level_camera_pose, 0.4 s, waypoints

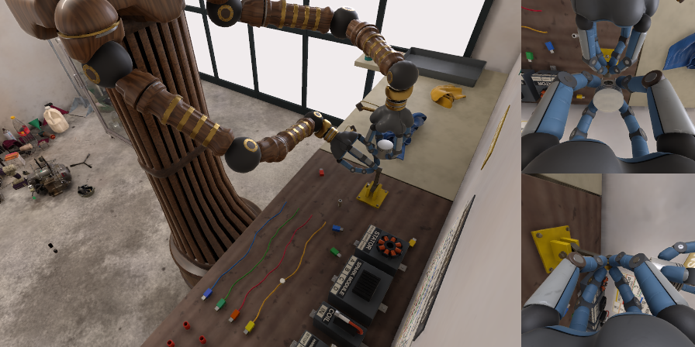R 355 858 849, 74 38 -55, -18 -69 -70, 12, tips 0 -15 178, 16 0 179, 0 16 178, -16 -1 178. L 374 760 834, 2 100 1, -20 -1 98, 46, tips 0 33 178, 33 1 178, 0 -33 178, -34 0 178. Base. Camera 1016, -6 71 70, 100 8 0
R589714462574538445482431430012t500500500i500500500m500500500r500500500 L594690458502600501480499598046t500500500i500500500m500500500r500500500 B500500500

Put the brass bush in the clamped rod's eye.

R589715462576531443478429433000t500508495i490500494m499488494r512500493 L594690458502600501480499598032t500486494i483502493m499517493r519500491
